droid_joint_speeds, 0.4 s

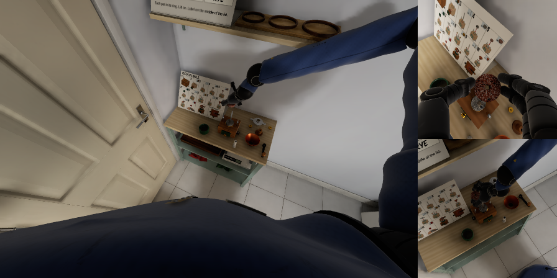R joints 100 28 -127 111 -37 -34 -137, 830 -48 268, 57 18 -80, 45 -88 13, 48, tips 0 -36 176, 15 30 177, -15 37 178. Torso joints 929. Base. Camera 126 4 929, 51 7 -86, 13 -99 0

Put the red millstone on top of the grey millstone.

[-0.06, 0.10, 0.06, 0.17, -0.08, -0.15, 0.04, 0.79, 0.000, 0.000, 0.000, 0.000, 0.000, 0.000, 0.000, 0.000, 0.000, 0.003, 0.000, 0.000, 0.000]
